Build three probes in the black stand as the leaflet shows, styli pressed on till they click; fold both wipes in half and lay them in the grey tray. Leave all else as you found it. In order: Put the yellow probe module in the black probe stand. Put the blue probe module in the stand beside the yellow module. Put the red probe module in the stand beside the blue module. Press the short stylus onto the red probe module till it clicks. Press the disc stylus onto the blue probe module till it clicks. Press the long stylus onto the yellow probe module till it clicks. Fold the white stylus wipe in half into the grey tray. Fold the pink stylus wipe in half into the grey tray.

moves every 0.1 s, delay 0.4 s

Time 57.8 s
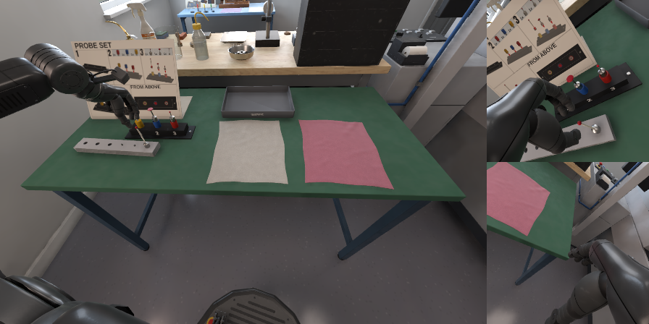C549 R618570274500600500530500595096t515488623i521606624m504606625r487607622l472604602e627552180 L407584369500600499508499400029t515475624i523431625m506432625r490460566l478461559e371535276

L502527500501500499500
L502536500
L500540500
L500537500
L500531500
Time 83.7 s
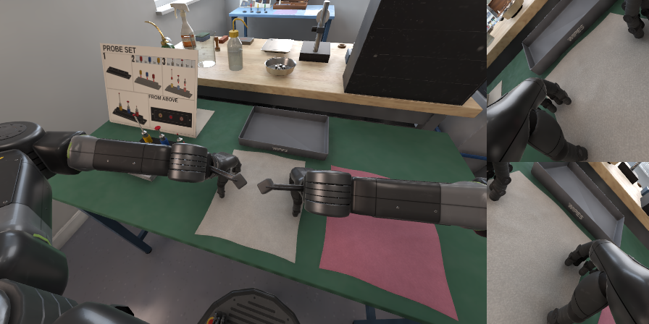C549 R530615316500600501513499599080t515496624i521586625m504597625r488582622l472586609e604561271 L484615330501600502456502410076t514501624i521416625m504405625r488416622l473420610e394557307

Rr500495500 Li500505500r500505500l500504500
Rr500495500l500496500 Lr500505500l500504500
Rt500508501i500498500m500498500r500510500l500507500 Li500505500r500505500l500505500
Rt501522501i500491499m500494500r500513500l500509500 Lr500505500l500505500
Rt502536499i500484498m500490500 Lr500505500l500506500
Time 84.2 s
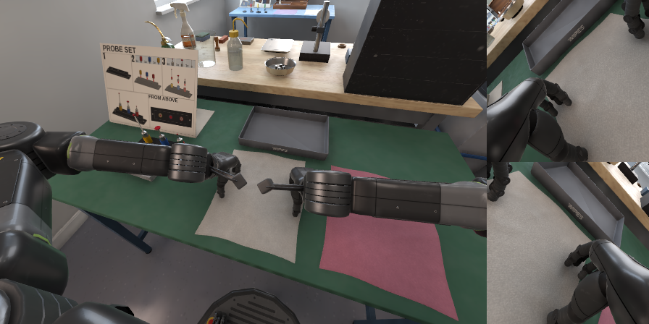C549 R530615316500600501513498599080t515495624i521584625m504596625r488573622l472579610e604561271 L484615330501600502456502410075t515502624i521419626m504405625r488425622l472427610e394557307

R501504498500500500500t502540497i500481498m500488500r500503500l500501500 Lt501485501i500506499m500503500r500487500l500483500
R501504500t503539495i500485497m500488499r500497500l500495500 Lt502471500i500513498m500507500
Rt503536493i500488498m500488499r500492500l500491500 L500503500t503460496i500518497m500512499r500489499l501486499
Rt503530491i499487497m500486499r500487500l500487499 Lt503462495i500514497m501512499r500499499l501498499
Rt502517494i499487498m500486499r500486500l500487500 Lt503464492i499513497m501513499r500506500l500506499
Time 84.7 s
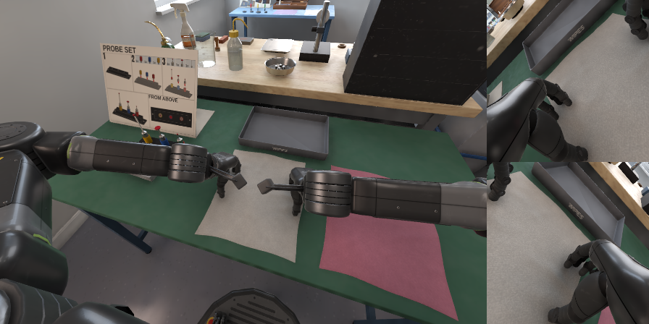C549 R530615316500600501513499599062t514505625i521572624m504590625r488583622l472587609e604561271 L484615330501600502456502410074t514501624i521420626m504405626r488432622l472434610e394557307

Rt501509497i500489498m500487499r500488500l500489500 Lt503472491i499514497m500514498r500512500l500511500
Rt501510496i500488497m500488499r500491500l500492500 Li500513498m500513499r500514500l500514500
Rt501513495i500486496m500489499r500493500l500493500 Lt501491497i500512498m500513499r500512500l500511500
Rt501514494i499485495m500491499r500494500l500494500 Lt501489495i500513496m500511499r500508500l500508500
Rt501516493i499483494m500494499r500495500l500494500 Lt501486494i499515495m500508499r500507500l500507500
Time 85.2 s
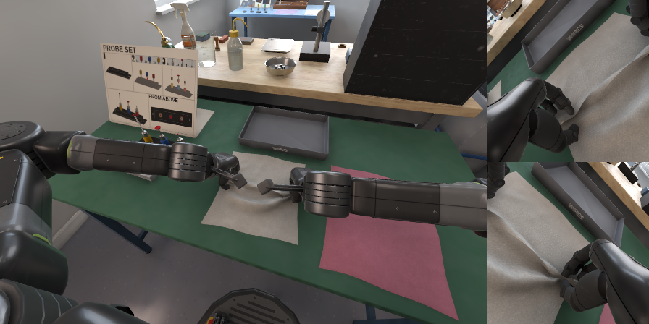C549 R530616316500600502513498599008t517542619i520556623m504573624r488568622l472570609e604562271 L484615330500600501456501410013t517459619i520443621m505420624r488423621l472421609e394557307

Rt501517492i498482493m500495499r500495500l501495500 Lt501485493i499517494m500506499r500506500l500506500
Rt501519492i498482493m500495499r500496500l501496500 Lt502487495i498517494m500505500r500505500l500505500
Rt502519491i499481492m500495499r500496500l500497500 Li498517493m500504500r500505500l500504500
Rt504520491i502479492m500495499r500497500l500497500 Lt503488495i498518493m500504500r500504500l500504500
Rt504521490i501478492r500497500l500497500 Lt505486494i502519493m500504500r500504500l501504500
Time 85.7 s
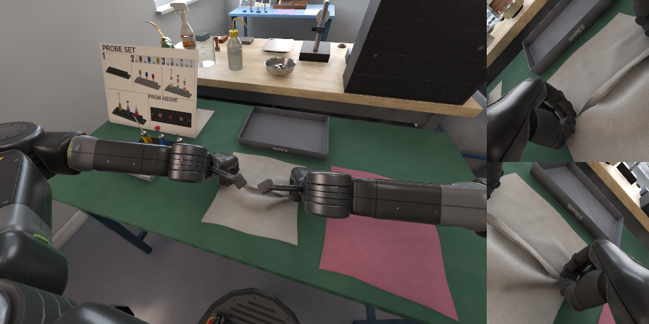C549 R530615316500600502513498599000t517542620i522555624m504560623r488557622l472559609e604562271 L484615330501600502456502410000t516453617i521446624m504437622r488439622l472438609e394557307

Rm501495499l500497500 Lt505485493i500519492r500503500l501504500
Rt503523489i499477491m501495499r500497499l500497500 Lt505485493i497519492m500504499r500504500l500504500
Rm500494498 Lt505484492i498520491m500504499
Rt503525488i498477490r500497500l500497500 Lt505483492m500504499r500503500l500502500
Rt503527487i498477489m500495498r500497500 Li497519491l500502500
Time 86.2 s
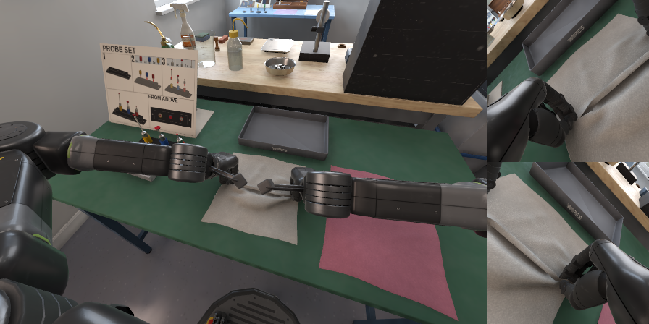C549 R530615316500600502513498599000t516542621i520554626m504556623r488552622l472554610e604561271 L484615330501600502456502410000t513452618i521450625m504443623r488447622l472445609e394557307

Lt505482492m500504499r500502500
R499503497t503527487 L498502498t506482491i497520490l500502500
R498496498i497476489 L499496498t506481491m500505498r500502500
R497487498 L500487498
R498476499m501495498 L501477499l501501500
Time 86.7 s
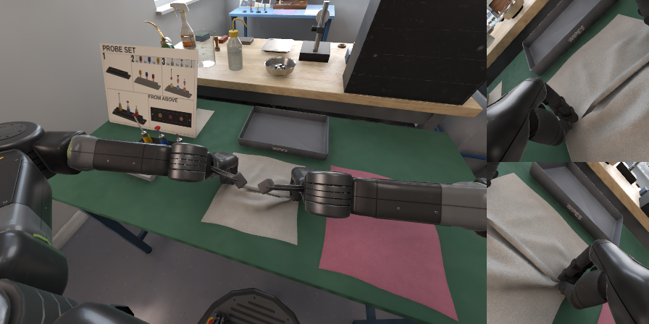C549 R530615316500600502513498599000t516541622i522552626m504553623r488548622l472550610e604561271 L484615330501600502456502410000t513452619i522451625m504445623r488451622l472449609e394557307

R500470499t503527486 L501470498
R500471499m500495498 L500471498
R500483498 L501482499
R500493499
Li498513493r500496500l500496500
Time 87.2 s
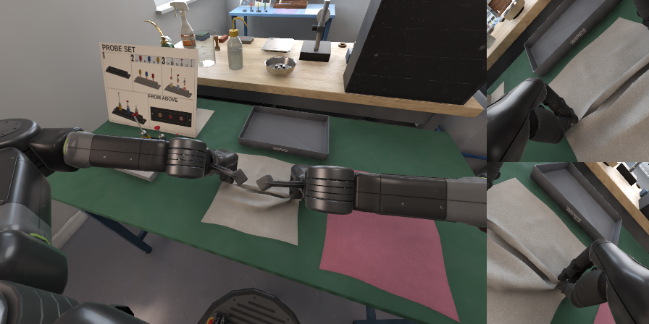C549 R530609316500600501513499599000t515542622i522551626m505552623r488547621l472549610e604557271 L484609329500600501456501410000t512450619i521454624m504444624r488453622l472451610e394554306

hold
Lt505491495i499508496m501503499
Lt504498499i500504499m500501500
Lt503502500i500501500m500499500r500497500l499497500
Lt501513503i500490502m500493501r499490500l500494500
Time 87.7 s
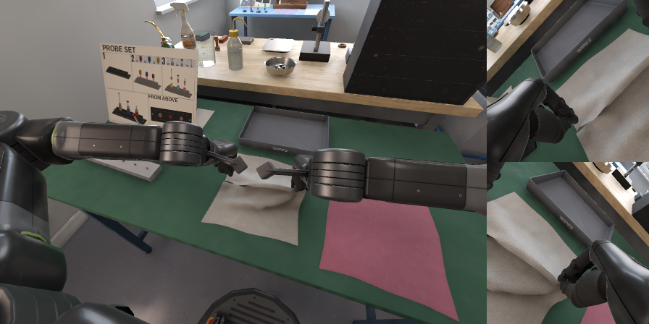C549 R530603316500600501513499599000t514543622i522551626m504553623r488547621l472549610e604554271 L484603329500600501456501410000t512450619i521454624m504444624r488452622l473450609e394552307

L500499499t501523503i501481502m500488501r500485500l500485500
Lt501524504i500479502m500489501r500490500l500486500
Lt501515502i500485500r500491500l500492500
Li499493499r500494500l500494500
Lr500496500
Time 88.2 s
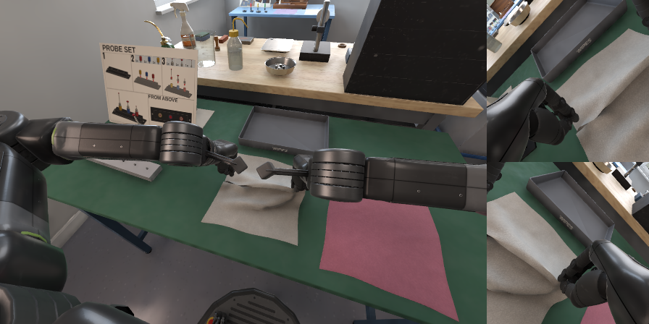C549 R529603316500600501513499599000t514543622i522551626m504553623r488547621l472549610e604554271 L484603329500600501456501410000t512453620i523452625m504441624r487445622l472444609e394552307

Lt501499500i499500499m500501500r500499500l500498500
Lt501504501i499495500m500495500r500495500l500495500
Lt501510501i499490500m500490500r500489500l500490500
Lt501514501i499486500m500486500r500488500l500486499
Lr500490500
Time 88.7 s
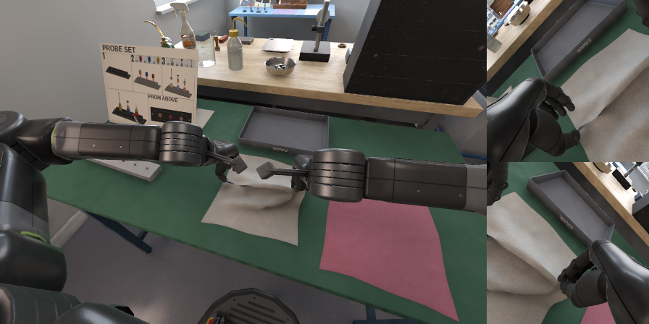C549 R529603316500600501513499599000t514543622i522551626m504553623r488547621l472549610e604554271 L484603329500600501456501410031t514476623i522431626m504430625r487430622l472429610e393552307

hold
hold
hold
hold
hold
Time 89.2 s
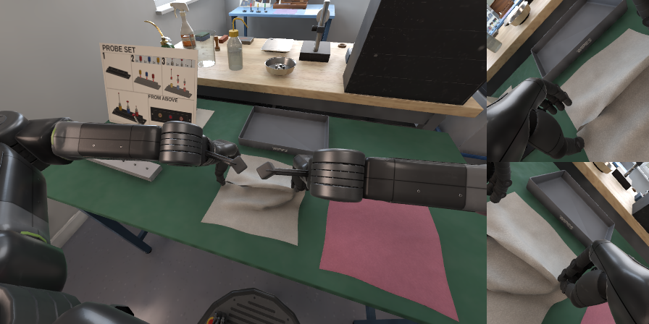C549 R530603316500600501513499599000t514543622i522551626m504553623r488547621l472549610e604554271 L484603329500600501456501410057t515489625i521417626m504417626r487417622l472415609e393552307

L504507498
L506516498
L508523498
L507523498
L505520498
L502515498
L501508498
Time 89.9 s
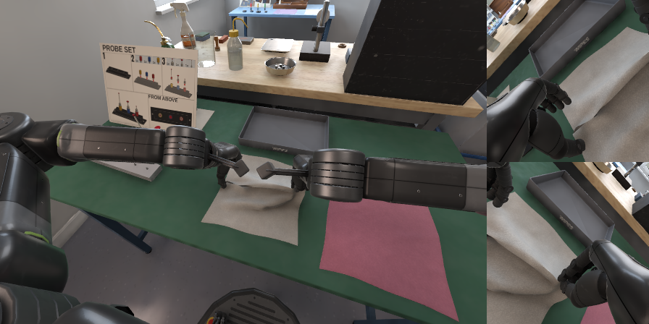C549 R530603316500600501513499599000t514543622i522551626m504553623r488547621l472549610e604554271 L485608329500600501456501410060t515491625i521416626m504416625r487415622l472413609e395555308

hold
Lm501500500
Li500500499
hold
Ll500501500
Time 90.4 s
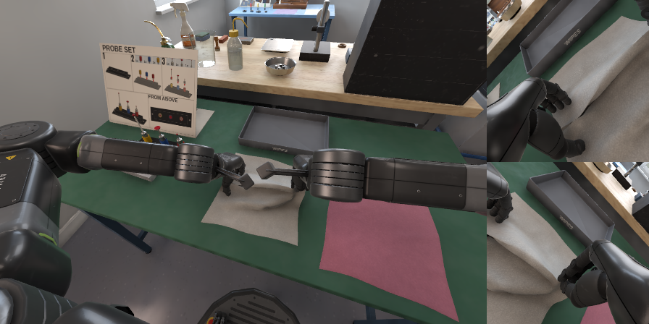C549 R530603316500600501513499599000t514543622i522551626m504553623r488547621l472549610e604554271 L487615329500600501457501410060t515491625i521416626m503416625r487415622l472413609e397558309

Lt500495500i500505500m500505500r500505500l500507500
L500502498
Li500506500r500505500l500506500
Li500505500m500505500r500505500l500507500
Li500505500m500505500r500505500l500507500
Lt501500500i500504500m500505500r500505500l501506500
Li500504500m500505500r500506500l501506500
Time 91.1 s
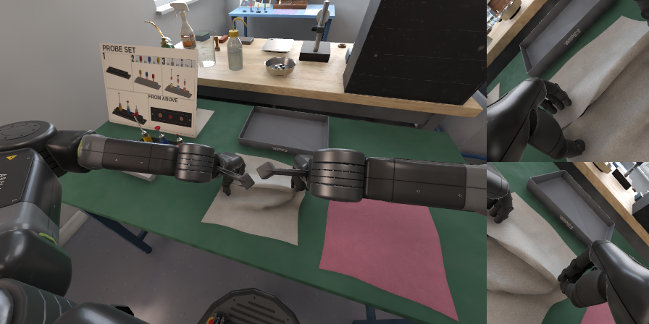C549 R530603316500600501513499599000t514543622i522551626m504553623r488547621l472549610e604554271 L487615329500600501457501410057t515491625i521420625m504418625r487419622l472419609e397558309

Li500504500m500505500r500506500l500505500
Li500504500m500505500r500506500l500505500
Li500504500m500505500r500506500l500505500
Li500504500m500501500r500506500l500504500
Li500504500r500506500l500504500
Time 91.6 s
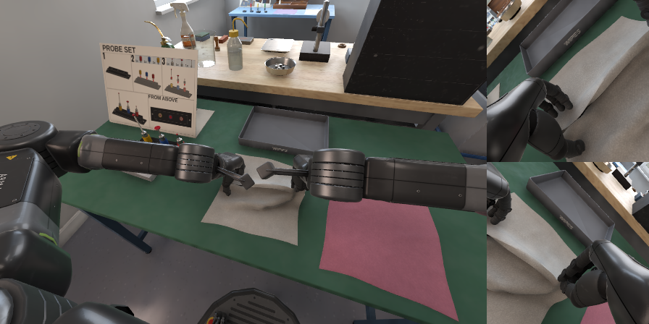C549 R530603316500600501513499599000t514543622i522551626m504553623r488547621l472549610e604554271 L487615329500600501456501410053t514492624i521428625m504421626r487428622l473430609e397558309

Li500504500r500506500l500504500
Li500504500r500506500l500504500
Li500504500m500501500r500506500l500504500
Li500504500r500506500l500504500
Li500505500r500506499l500504500
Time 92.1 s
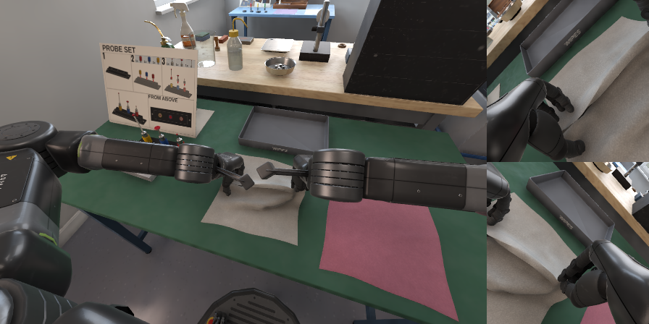C549 R529603316500600501513499599000t514543622i522551626m504553623r488547621l472549610e604554271 L487615329501600502456502410050t514492624i521433625m504421626r487437622l472437609e397558309

Li500506500r500506499l500504500
Lt500494500i500502500m500501500r500496500l500497501
Lt501480498i500509497m500505499r500488500l501489500
Lt502467494i500517494m500510498r500489500l501491500
Lt503463489i499522491m500512497r500496500l500497500
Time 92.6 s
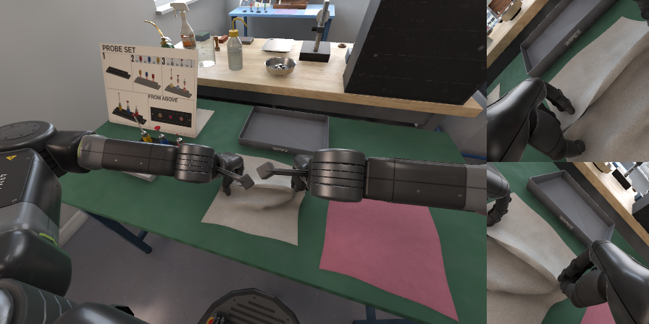C549 R529603316500600501513499599000t514543622i522551626m504553623r488547621l472549610e604554271 L487615329501600502456502410048t515492625i521437626m504421626r487447622l472444609e397558309

Lt503468490i499515494m500510498r500503500l500503500
Lt502480493i499513496m500509499r500506500l500506500
Lt503480492i499514495r500505500l500505500
Lt503477491i498517494m500506499r500506500l500506500
Lt503476490i497518493m500505499r500506500l500506500
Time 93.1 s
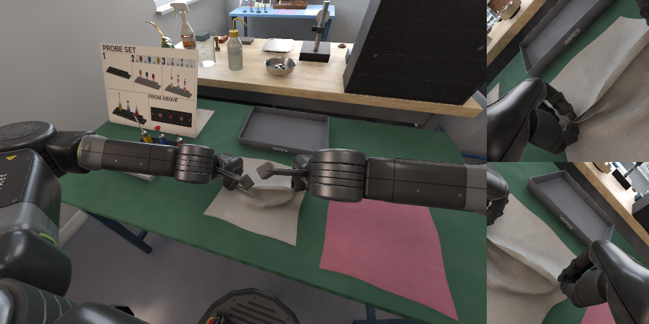C549 R530603316500600501513499599000t514543622i522551626m504553623r488547621l472549610e604554272 L487615329500600501457501410010t516466621i521450622m504431624r487438621l473436609e397559309

Lt503475490i497519492m501505500r500505500l500505500
Lt504474489i497520491m501504500r500504500l500504500
Lt504473488m500505499r500504500l500504500
Li497520490r500504500l501504500
Lt505471487m500504499
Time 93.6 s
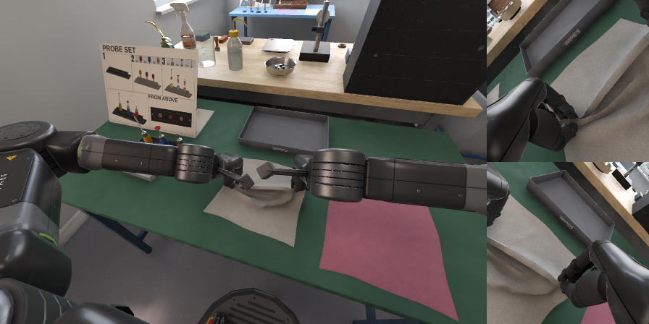C549 R529603316500600501513499599000t514543622i522551626m504553623r488547621l472549610e604554272 L487615329501600501456501410003t515464622i521451625m504442622r487447622l472445609e397558309

hold
Lm500505499
hold
L498497499t505471487
L498490499m501505498
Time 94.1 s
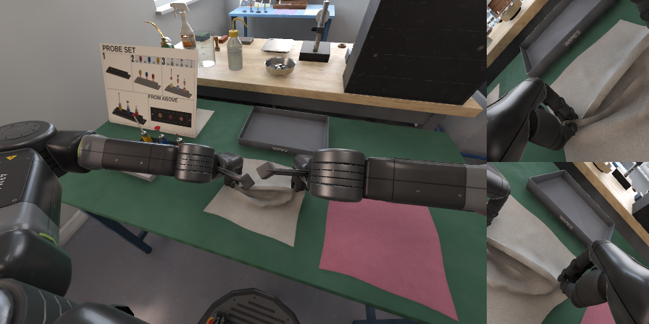C549 R529603316500600501513499599000t514543622i522551626m504553623r488547621l472549610e603554272 L487615329501600501456502410000t514463622i522451625m504445623r487453622l473451610e397558309

L497482499
L497475500e496485498
L497474500
L497478500
L498486499
L500493499
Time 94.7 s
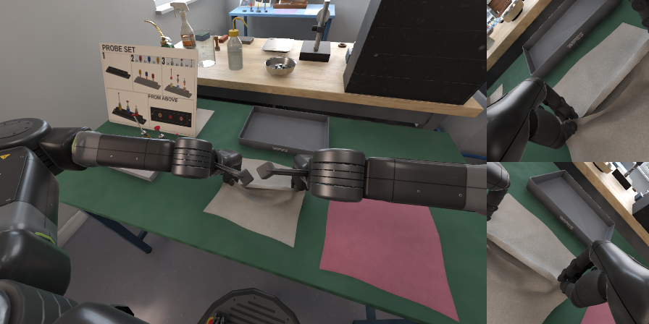C549 R529603316500600501513499599000t514543622i522551626m504553623r488547621l472549610e604554271 L486609329500600501456501410000t514463623i522450626m505445624r487453622l473451609e396555308

hold
hold
hold
R500486498 L500487499
R500473498 L500473499
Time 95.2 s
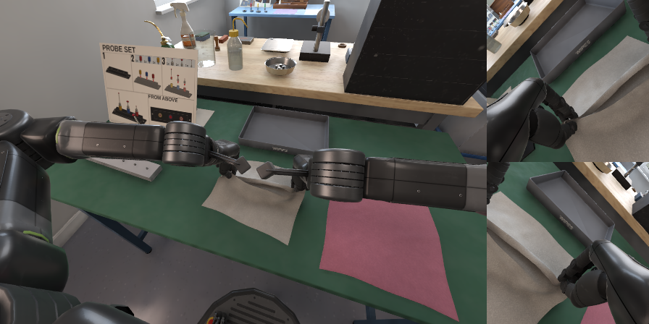C549 R529603316500600501513499599000t514543622i522551626m504553623r488547621l472549610e604554271 L486603329500600501456501410000t514462623i522450626m505445624r487453622l473451609e395552308

R501459499 L500459499
R501454500 L501454500
R503452504 L503452504e504477501
R507455510501500500500 L507455511501500500500e507477503
R515466524502500499500 L515466524503500499500
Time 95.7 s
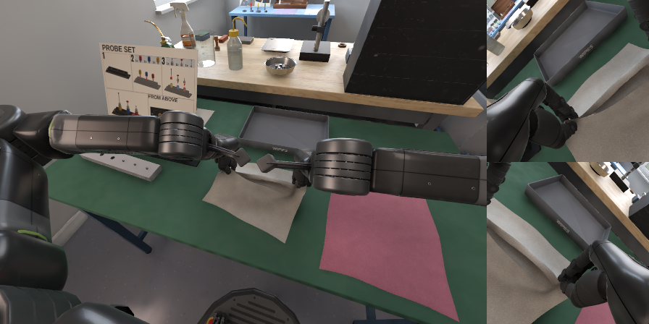C549 R529594315500600501513499599000t514543622i522551626m504553623r488547621l472549610e604549271 L485594329500600501457501410000t514462623i522450626m505445624r487453622l473451609e395548308

R522478538504501499500 L522478538504500499500
R526491547505501499500 L526491547504500499500
R527497549505500499500 L526497550505501499500
R526502550505500498500 L525503550506501499500e525504514
R522505548506500498500 L522506549506500498500e524504512
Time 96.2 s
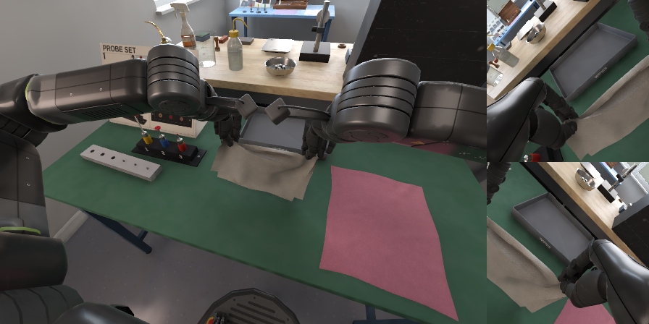C549 R535575325501600504513496599000t514543622i522551626m504553623r488547621l472549610e604540270 L491575339501600504456504410000t514462623i522450626m505445624r487453622l473451609e401540311

R519510548507500498500 L519509548507500498500
R516513548508500498500 L516512548507500498500
R515517546507501498500 L514517546507500498500m500506497
R514521543507500498500 L513520544507500497500
R512525539508500498500 L512525540508500497500e516516506
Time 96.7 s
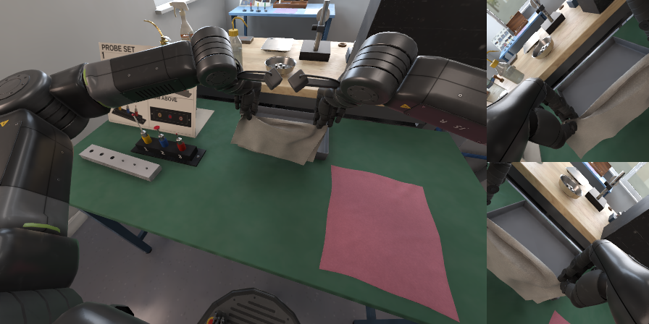C549 R546576350504599512513488598000t514543622i522550626m504553623r488547621l472549610e603543271 L503576364503599512456513411000t514462623i522450626m505445624r487453622l473451609e413541317

R511529536508500498500 L511528537508500498500
R511531534507500498500 L510531534507500498500
R510531532505500498500 L510531531505500498500
R509531530504500499500 L509531529504500499500
R508530527 L508530528
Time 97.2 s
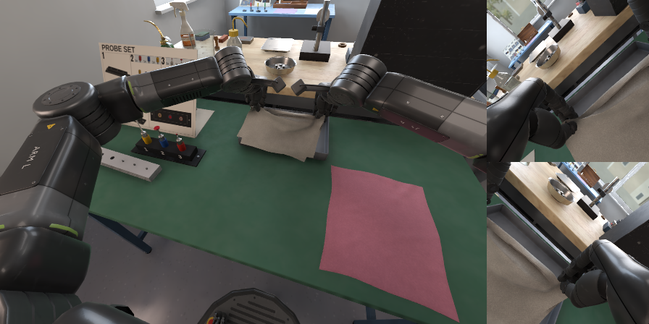C549 R553586371507597522513477597000t514542622i522550626m504553623r488547621l472549610e598549275 L509586385507597522457523413000t514462623i522450626m504445624r487453622l473451609e421547320

R507529522 L507528523
R505527518 L506527518e521513501
R504524512 L504523512e516511500
R502519507 L502519508e513510500
R501511503 L501510503e507507500
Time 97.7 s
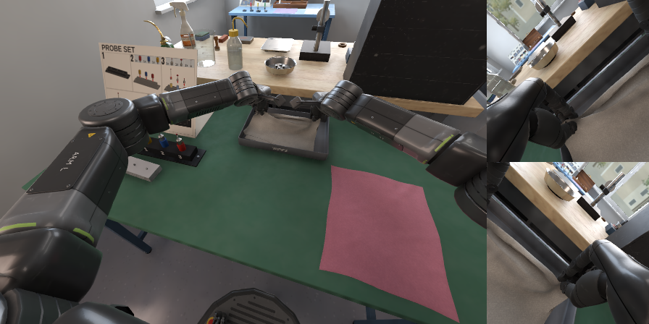C549 R558603388508596528512472595000t514542622i522550626m504553623r488547621l472549610e588559280 L514603402508596527457528414000t514462623i522450626m504445624r487453622l473451609e434558323

L500504500e503503499
hold
R500499498
hold
hold
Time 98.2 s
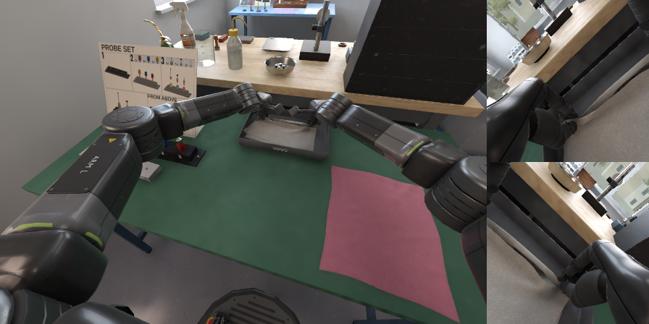C549 R559611392508596528512471595000t514542622i522550626m504553623r488547621l472549610e584563282 L516611406508596528457529414000t514462623i522450626m504445624r487453622l473451609e439561323

R501497502t505526487i497479490r500501500 L501496502t504473488l499499500
R502494504t504516493i498490496m500501500r499507501l499506501 L502494504t503482493i498511495m500500499r500493501l499495500
R502492506t502495500i499508500m500512501r499516501l498515501 L503492506t501502500i499492500m500489501r499484501l498486501
R503492506t501479502i500521499m500515501r500526502l500521500 L503493506t500517502i500481500m500487501r500477500l500475500
R502493506t502476503i500520500m500514501r500517500l501519499 L502493506t500520502i499480500m500485501r501484500l501481500
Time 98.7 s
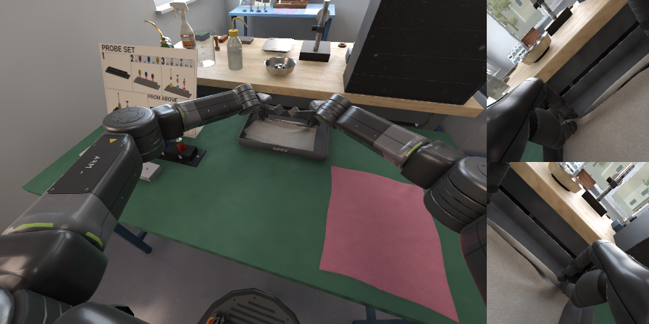C549 R560611392509596528512471595000t514542622i522550626m504553623r488547621l472549610e584563282 L516611406508596528457529414000t514462623i522450626m504445624r487453622l473451609e439562323

R502493506i500516500m500510501r501508499l502511499 L502493506i499484499r501492499
R502493506t500494500i500505500r501503499l501506499 L502492506t500505500i499494499r501495499l501496499
R502491505 L502491505
R501484501t500501500 L501484501r500497500
R500475495 L500476495l500499500
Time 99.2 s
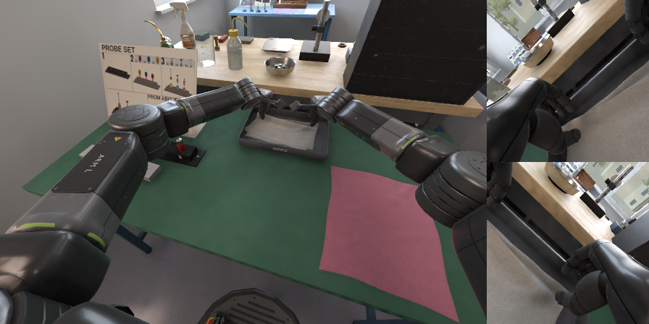C549 R561608396509596528512471595036t515521625i521572626m504570625r487571622l472574610e579562284 L517608410508596528457529414036t515479624i521428626m504428625r487430622l472427610e443560323

R502467486 L502468488
R506466477499501500500t500498500i500502500m500503500r500503500l500502500 L504467480499500500500t500503500i500497500m500497500r500497500l500497500
R514478463497501501500t500492500i500508500m500508500r500508500l500508500 L512476465498500500500t500509500i500491500m500491500r500491500l500492500e489485500
R519493450496501502500t500487500i500513500m500513500r500512500l500513500 L518491451497501501500t500514500i500487500m500487500r500486500l500486500e490489500
R524502442496501502500t500484500i500516500m500516500r500514500l501512499 L522501444496501502500t500516500i500484500m500484500r500484500l500488499
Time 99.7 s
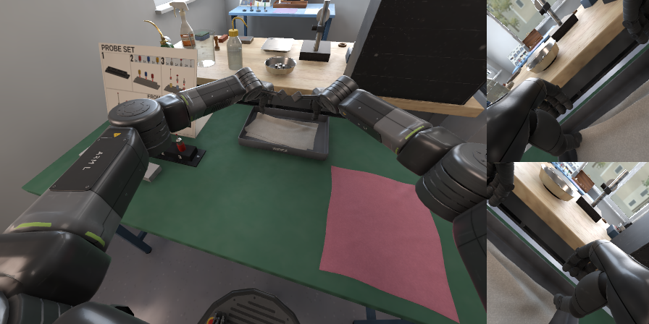C549 R561599396509596528512471595038t515520625i521573626m504573625r488573622l472576609e582557284 L517599410508596528457529414038t515480624i521427625m504427625r488426622l473424609e443556323

R524503440495501502500t500483500i500516500m500516500r500516499l501510497 L523503443495501502500t500516500i500486500m500485500r500485500l501490497
R523504440495501501500l500508497 L523503442495501502500i500490500l500492497
R522504441495501501500 L522503443495501501500l499493497e507498501
R522505441495501502500 L522504443495502501500l499495498e510497501
R523504441494501502500 L522503443495502502500e515497501
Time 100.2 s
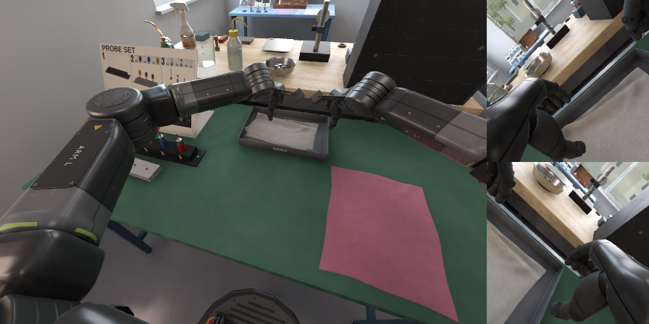C549 R569594375508597524514475596070t515505625i521590626m504590625r488589622l473591609e600554273 L525594390507597524456525414071t515496625i521410625m504410625r488409622l473410609e438552323

R523502443495501502500 L522501444496501502500e519498500
R523501444495501501500 L523500447496501502500e522498500
R523500446495501501500 L523500448495501501500e525498499
R524500446494501502500 L523500448495501501500e529498498
R524499446495501502500 L522498449496501501500e529497497
